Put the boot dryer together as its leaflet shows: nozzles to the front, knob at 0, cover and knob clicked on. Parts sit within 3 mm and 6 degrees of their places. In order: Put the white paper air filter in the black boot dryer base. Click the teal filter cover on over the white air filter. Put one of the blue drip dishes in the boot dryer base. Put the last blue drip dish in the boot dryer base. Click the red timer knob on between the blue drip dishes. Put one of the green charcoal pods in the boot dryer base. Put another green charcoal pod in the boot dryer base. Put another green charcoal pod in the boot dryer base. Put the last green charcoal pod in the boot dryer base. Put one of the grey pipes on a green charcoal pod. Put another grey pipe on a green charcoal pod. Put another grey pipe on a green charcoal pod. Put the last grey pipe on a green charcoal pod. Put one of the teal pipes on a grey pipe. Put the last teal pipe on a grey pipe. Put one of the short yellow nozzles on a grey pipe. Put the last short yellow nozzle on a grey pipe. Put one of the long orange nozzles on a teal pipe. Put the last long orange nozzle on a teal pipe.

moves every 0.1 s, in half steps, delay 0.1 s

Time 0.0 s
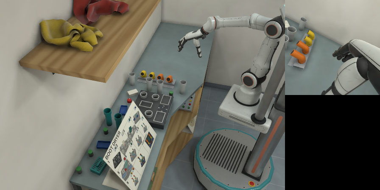C542 R584756653501600500417501556136t521485675i530648677m506649678r482650673l460647646e676661562

hold
Ri499500500m500497500
Ri497500500m500473498r500485502l500497502
Ri494500500m501438479r501441491l502469509
Ri493500499m502425446r502417458l509424494
Rm503449441r503434425l510416453
Rm502480460r502473438l506450436
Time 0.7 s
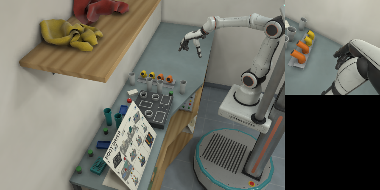C542 R584756653500600500417501556102t521484675i523645677m507571637r484570643l467583648e676661562

R500500500m501496486r501496470l501489454
Rm500499491r501500493l500502481
Rr500500497
R502498499l501500497 B500503500
Rm500500499l501501498 B501512500
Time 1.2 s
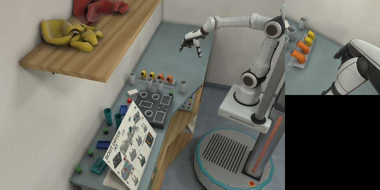C542 R584756653501600500417501556097t521484675i522643678m509562606r486557595l469555586e676661562

B503525500
B504537500
B505546501
B506554501
B507560501
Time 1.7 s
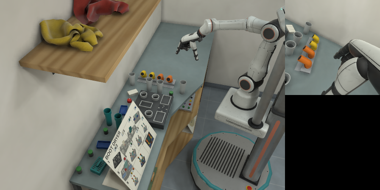C542 R575756641500600499417501556097t521484675i522643678m509562606r486557594l470556585e667661551

B507564500
B507565500
B507563501
B506560501
B506555500
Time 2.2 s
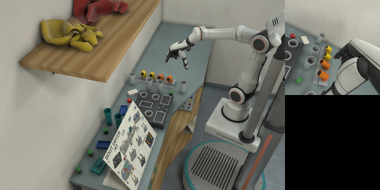C542 R551756612501600500417501555097t521484675i522643678m509562606r486557594l470556585e641661520

B505545500
B504535501
B502524501
B501512500
hold
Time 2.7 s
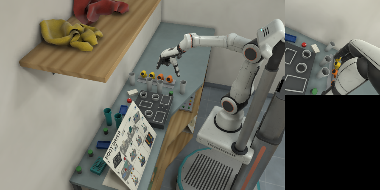C542 R538756596501600500417501555097t521484675i522643678m509562606r486557594l470556585e630661507

hold
hold
hold
R495484497500512500500
R485466498500522500500t500503501i500499500
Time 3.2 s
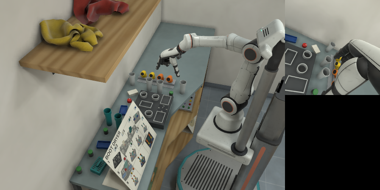C542 R538756596501600500417501556097t521484675i522643678m509562606r486557594l470556585e631661506

R461444494500524500500t500508501i500493500
R439436487500524500500t500511501i500492499
R426428485500524500500t500512500i500492499
R421426484500524500500t500512500i500491500
R420428486500522500500t500512500i500488500
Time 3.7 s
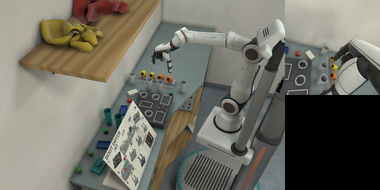C542 R524740594500600499433501574076t522499677i522631678m509562606r486557594l470556585e628661510

R418432487500522500500t500513500i500489500
R416442487500524500500t500512500i500489500
R415462492500524500500t500511500i500488500
R425514506501524502500t500510500i500488500
R439566519501522502500t500510500i500495500
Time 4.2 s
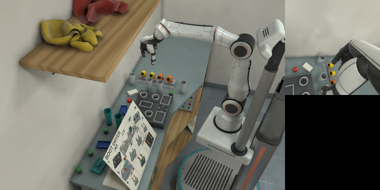C542 R501726592500600500451500587047t522518677i522611678m509562606r486557594l470556585e612662519

R455596525500512500500t500501500i500497500
R464598526501504502500t500512499i501485498m500500497r500501497l500500497
R472600526t500502500i500498500m500501500r501500500l500499500
R474602526t500508499i500495499m500500499r501500500l501500500
R476604527t500497501i499507501m500500502r500500502l501500501
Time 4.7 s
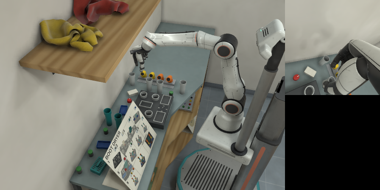C542 R489751598501600499459501591032t522529676i522602678m509562605r486557593l470555584e597667526

R478602527t500498500m500500501
R478602527
R478604527
R480604526
R482602526
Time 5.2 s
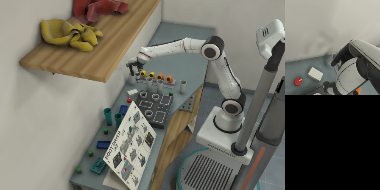C542 R482779605501600499459501591035t522527676i522606678m509562606r486557594l470555584e583675534

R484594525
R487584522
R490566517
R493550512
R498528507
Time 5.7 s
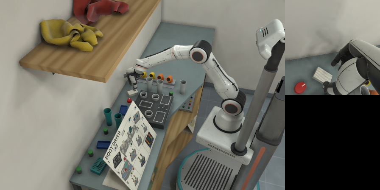C542 R476801611500600499459501591036t522527676i522606678m509562606r486557594l470555584e573685541

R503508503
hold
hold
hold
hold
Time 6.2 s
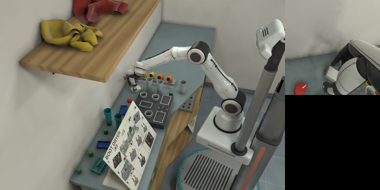C542 R476803611500600500459500591036t522527676i522606678m509562606r486557594l470555584e572685541

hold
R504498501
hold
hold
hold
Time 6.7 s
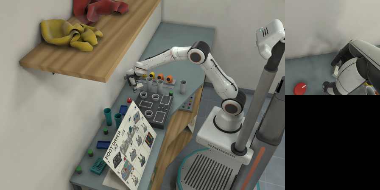C542 R477803612500600500459500591036t522527676i522606678m509562606r486557594l470555584e572685541

R515486502
R529470507500502500500
R547452512
R560448521498504501500t500498500i500502499
R562464539493522504500
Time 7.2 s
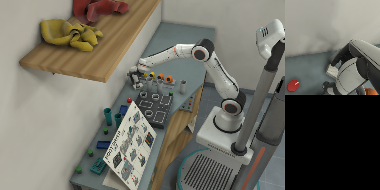C542 R484796614499600500460500592036t522527676i522606678m509562606r486557594l470555584e577681540

R554490556489538507500i500501500
R522522560489538507500
R491542558491532505500
R478542543495522503500
R484530525499514502500
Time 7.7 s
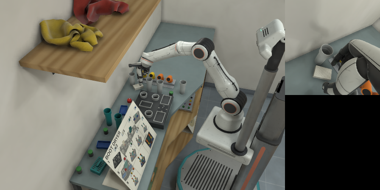C542 R489800628492599492488507599038t522525676i522608678m509562606r486557594l470555584e576685547

R492512510501506502500
hold
hold
hold
hold
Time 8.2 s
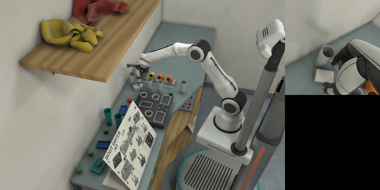C542 R488802630491599492491507599038t522525676i522608678m509562606r486557594l470555584e575687548

hold
R500498500
hold
hold
R501498498
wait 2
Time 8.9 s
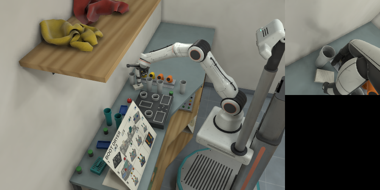C542 R487802629491599493491507599038t522525676i522608678m509562606r486557594l470555584e575687548

R502510499
R502524499
R502534499
R502532499
R502528499
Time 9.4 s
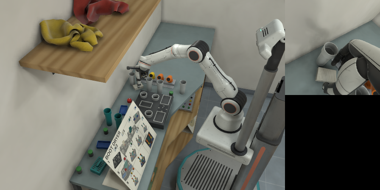C542 R487808629492599492491507599038t522525676i522608678m509562606r486557594l470555584e573689550

R502524499t500503500i500497500
R502514499t500509500i500492500
R502504499t500512500i500488500
R502500499t500511500i500488500
R502500499t499500500i500498499
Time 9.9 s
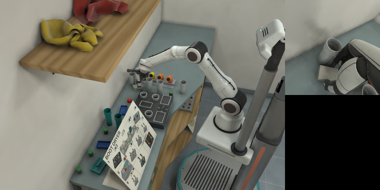C542 R487812630491599493491507599024t522535677i522599679m509562606r486557594l470555584e572691551

Rt501506499i501493498m500500497r500500497l500500498
Rt501513496i501486496m500499495r500500496l500500496
Rt502517496i502484496m500500495r500500496l501501496
Rt501518496i502482496m500500495r500500496l501501496
R502496499m500500496r500500496l501501496
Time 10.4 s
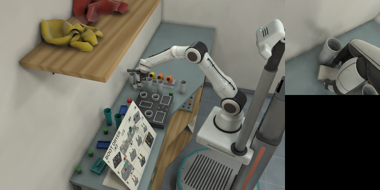C542 R488812629491599493491507599022t522536676i522597677m509562599r486557589l470556580e572691551

R502480499500504500500m500500496r500501496
R501460498501506502500m500500496r500501496l500501497
R498436494501512502500t501513497i501487497m500500496r499501496l500501497
R498414492500518500500t501514497i501487497m500500496r499501496l500501497
R494402485500520500500t501516496m500501496l500501497
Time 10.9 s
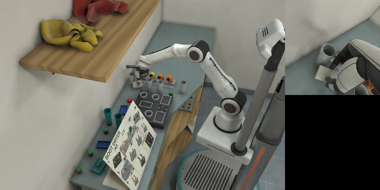C542 R487800629490599494500506600013t521541676i522589677m509562592r486558582l470558574e574686547

R489402474500520500500t502517496i502487497r500502498l500501498
R479424452499520498500t502516496m500502498r500502498
R471456429498522499500t502514497i501489497
R480488410498522499500t502510498i501492498r499502499
R496504400500522500500t501507498i500495499
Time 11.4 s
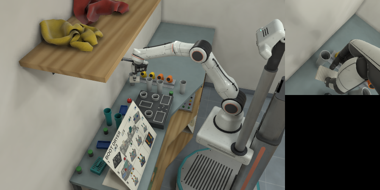C542 R482784614488599496520507598013t521541676i522589677m509564589r486560580l469559572e574682538

R517510400500522500500t501505499i500498500
R532510402498522499500t501503499i500499500m500500501r500500501l500500501
R543510406498520499500t501502500i500499500m500499503r500499502l501499502
R547510407498520499500t500501500i500499500m500499505r500498504l501499504
R552508407498522499500i500500499m500499506r500498505l501498504
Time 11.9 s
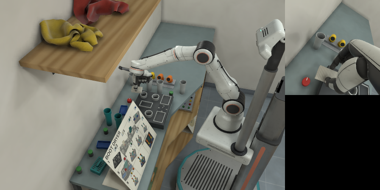C542 R490787588486599499539506592014t522541676i522591678m509563592r486560582l469558575e578676527

R553510411498522499500i500498500m500499506r500499505l501499504
R549518419498520499500i500499500m500499505r500499504l501499504
R544526426498520499500t500504499i500495499
R530532450498516499500i500496499m500501500r500500499l501500500
R517530477498510499500t500502500i500498500r500500499
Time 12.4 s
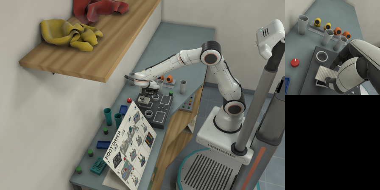C542 R500791569486599502554507584013t521542676i522590678m509561598r486558588l470556580e582673521

R509518494
R503504497t500501500i500499500m499500502r500500501l500500501
R502498499r500500502
Rm500500503l500500502
Rm500500503r500499502
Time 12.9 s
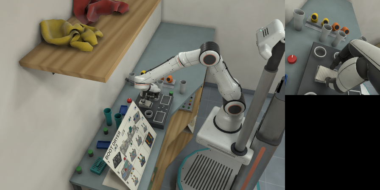C542 R501795567486599501557507582013t521542677i522591678m509562599r486558589l469556580e581674520

Rr500499502l501499502
Rt500500499m500500502
R504498501i500499500r500500501
hold
Rt500500501r500500501
Rm500500501l500500501
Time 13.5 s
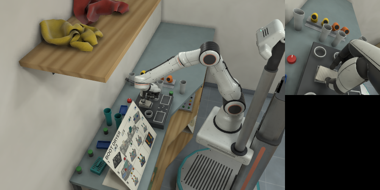C542 R502795567486599501557507582014t521541676i522591678m509562602r486557591l470555582e581674520

Ri500500499
Rt500499500i499502500
Rt500493500i499508500m499500501r500500501
Rt500486500i499515500m499500502r500500502l501500501
Rt501486500i500515500
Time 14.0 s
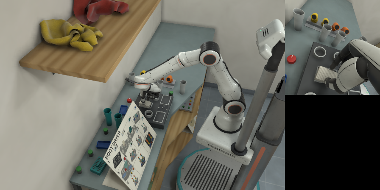C542 R502795567486599501557507582021t521536677i521596678m509562604r486557592l469555583e581674520

Ri500509500m500500501
hold
Rt500499500
hold
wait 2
R498504499500494492500t500503500i500498500
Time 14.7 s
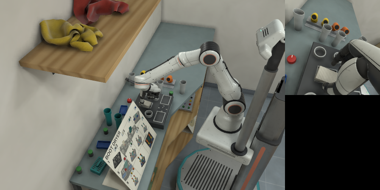C542 R502795567486599501557507582039t522525677i521608678m509562605r486557594l470555584e581674520

R493510498500486484500t500509499i500492499m500500498r500500498l500500499
R491514496501484481500t500503500i500498500m500500501r500499500l500500501
R493512496500486484500t500508499i500493499m500500498r500500498l500501498
R498506499499492490500t500501500i500499500m500500501r500500501l500500501
R501502502t500506500i500494500
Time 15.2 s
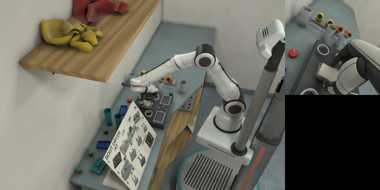C542 R500798566500600500548500588027t521533676i522602677m509561604r486557592l470556583e574678520

Rt500507501i500491501
R502500499t500505499i500495499m500501500r500500499l501500499
Rt501511497i501489497m500500496r500500496l501501496
Rt501517495i502484495m500500495r500500496
Rm500500495r500500496l501501496
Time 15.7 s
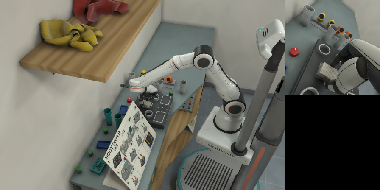C542 R500798567501600500547500588021t522537676i522597677m509562602r486557591l470556582e574678520

R504498501t501517496i502484496m500500495r500500496l501501496
Rm500500496r500501496
R504492501500498500500m500500496r500501496l500501497
R505488503500494500500m500500496r500501496l500501497
R507488504500486500500m500500496r499501496l500501497
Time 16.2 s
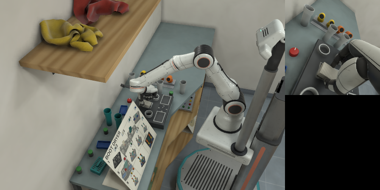C542 R500798567501600500546499589021t521537676i522597677m509562595r486558584l470558576e575677520

R508492506500480500500m500501496r499501497l500501497
R507494504501480502500
R507496502500484500500m500502498r500502498l500501498
R504496501500490500500
hold
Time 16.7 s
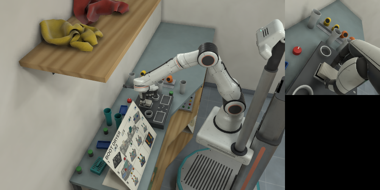C542 R502796568501600500532500595022t521537676i522597677m509564589r486560580l469559572e579674520

hold
R502506501
R501514502
R501518502
R502514499
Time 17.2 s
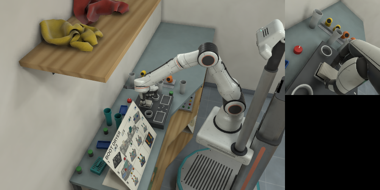C542 R501799568501600500531500595022t521537676i522597677m509564589r486560580l469560572e578675520

hold
R502500499
hold
hold
Rt501513497i501488497r500501499
